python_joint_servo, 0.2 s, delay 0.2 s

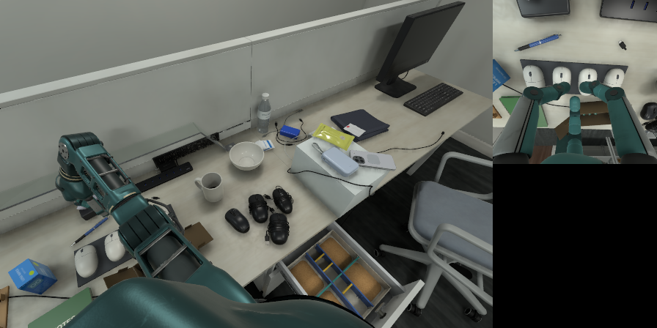R joints -88 58 54 30 -89 137, 45 590 894, -1 -9 -100, 74 -67 6, 19, tips 0 -18 153, 15 9 153, -16 9 153. Torso joints 579. Base. Head 41 49. Camera 88 52 1471, 49 43 -76, 66 -75 0
arm.servo_j([-1.537, 1.015, 0.940, 0.515, -1.553, 2.396])
arm.gripper.move(0.019)
arm.move_thumb(0.000, -0.018, 0.153)
arm.move_index(0.015, 0.009, 0.153)
arm.move_middle(-0.016, 0.009, 0.153)
torso.move(0.579)
base.move(0.000, 0.000, 0.000)
head.move(0.718, 0.858)

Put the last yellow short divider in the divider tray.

arm.servo_j([-1.618, 0.993, 0.965, 0.453, -1.427, 2.466])
arm.gripper.move(0.020)
arm.move_index(0.016, 0.009, 0.153)
